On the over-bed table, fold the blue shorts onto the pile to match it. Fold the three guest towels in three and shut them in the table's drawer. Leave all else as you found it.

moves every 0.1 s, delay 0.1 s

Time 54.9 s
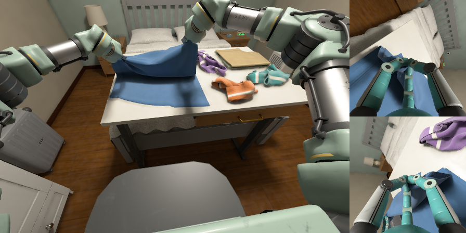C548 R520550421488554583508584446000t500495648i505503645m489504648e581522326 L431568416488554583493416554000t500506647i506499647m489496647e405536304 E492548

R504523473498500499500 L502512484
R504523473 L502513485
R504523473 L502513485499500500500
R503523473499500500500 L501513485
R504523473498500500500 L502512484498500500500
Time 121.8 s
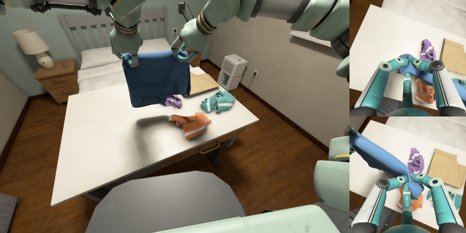C548 R506551379452575546587533536002t500493645i512509645m494500643e593512315 L458551372468579551537460584006t500513644i506498645m489492643e421498296 E492548

B519431520
B520429520
R501498498 B520428520
B520428521
B520427521
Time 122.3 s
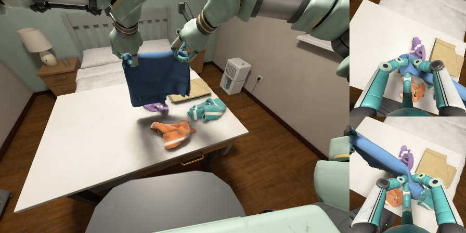C548 R506551379452575546587533536002t500493645i512510645m494500643e592512314 L458551372468579552537460584006t500513644i506498645m489492643e420497296 E492548

B521427521
B521428521
B520430520
B519432520
B518435519
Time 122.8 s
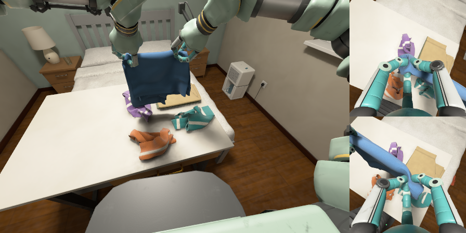C548 R506551379452575546587533536002t500493645i511510645m494500643e592512314 L458551372468579551537460584006t500513644i506499645m489492643e420497296 E492548

B518437518
B517440517
B516444516
B514449515
B513453514
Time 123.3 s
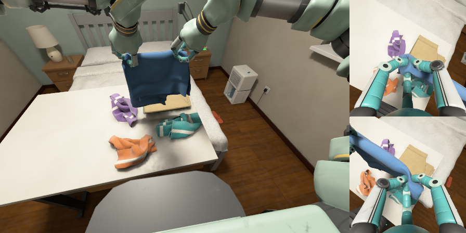C548 R506551379452575546587533536002t500493645i511510645m494500643e592512315 L458551372468579551537460584006t500513644i507499645m489492643e420497296 E492548

B511458513
B510463511
B508469509
B507474507
B505480506
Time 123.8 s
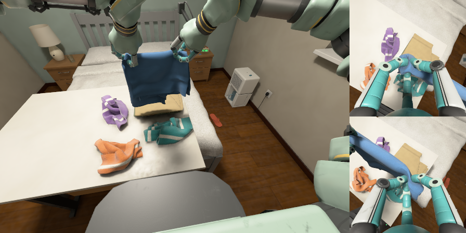C548 R506551379452575546587533536002t500493645i511510645m494500643e593512315 L458551372468579551537460584006t500513644i507499645m489492643e421497296 E492548

B504486504
B502493502
hold
hold
hold
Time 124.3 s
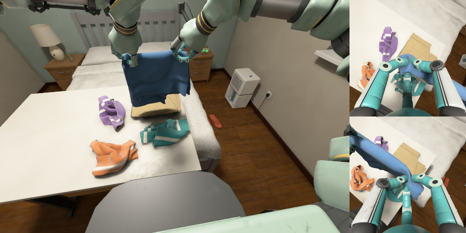C548 R506551379452575546587533536002t500493645i511510645m494500643e594512316 L458551372468579551537460584006t500513644i507499645m489492643e422497296 E492548

hold
hold
R501499499
hold
L498498498
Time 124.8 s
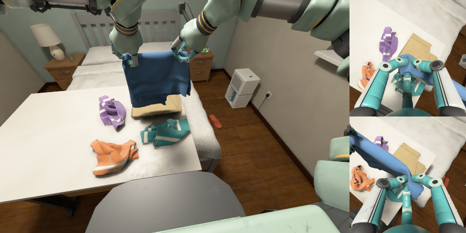C548 R506551379452575546587533536002t500493645i511510645m494500643e595512316 L458551372468579551537460584006t500513644i507499645m489492643e423497297 E492548

hold
hold
hold
hold
hold
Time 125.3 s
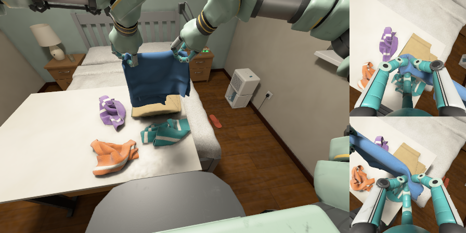C548 R506551379452575546587533536002t500493645i511510645m494500643e595512316 L458551372468579551537460584006t500513644i507499645m489492643e423497297 E492548

hold
hold
hold
hold
hold
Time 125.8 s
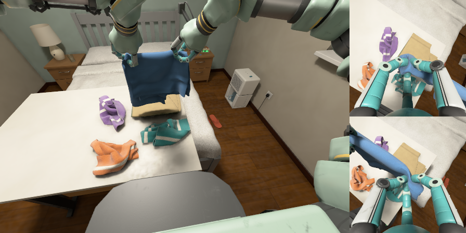C548 R506551379452575546587533536002t500493645i511510645m494500643e595512316 L458551372468579551537460584006t500513644i507499645m489492643e423497297 E492548

hold
hold
hold
R497498503502500500500 L497499503502500500500
R495498510503500500500 L495499509503500500500
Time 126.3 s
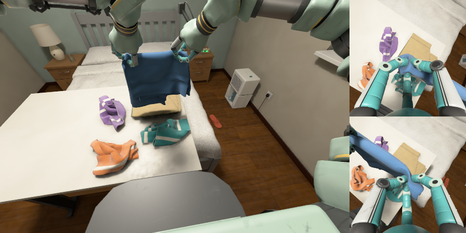C548 R506551379452575546587533536002t500493645i511510645m494500643e595512316 L458551372468579551537460584006t500513644i507499645m489492643e423497297 E492548

R492499518506500501500 L491500518506499501500
R490500525507500501500 L489500524507499501500
R488501528509499501500 L488501527508499501500
R488501529509499501500 L488501528509500501500
R489501529509500502500 L488501528509500501500
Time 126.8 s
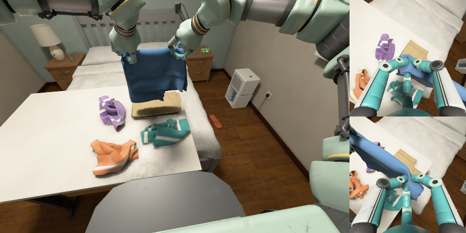C548 R502551389451570552586531540002t500493645i511510645m494500643e591515319 L454551382466574558536454581006t500513644i507499645m489492643e423500299 E492548

R490501529509500502500 L489501528509500502500
R491502529509500502500 L490502527509500502500
R491503529509500501500 L490503527509500502500
R491504529509500501500 L490504528509499501500
R491504528509500501500 L490504528509499501500
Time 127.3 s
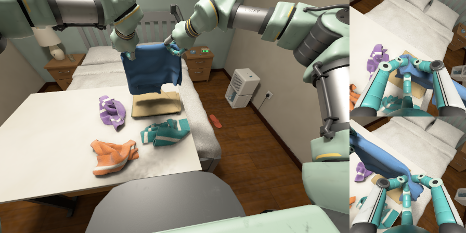C548 R498553403449562560586528544002t500493645i511510645m494500643e585520324 L450553395465565567538445574006t500513644i507499645m489492643e423506302 E492548

R492504528510500502500 L491504528510499501500
R492504528510500502500 L491504527510500501500
R493505528510500502500 L492505527510500501500
R493505528511500502500 L492505528511500502500
R493507528511500502500 L493506528511500502500
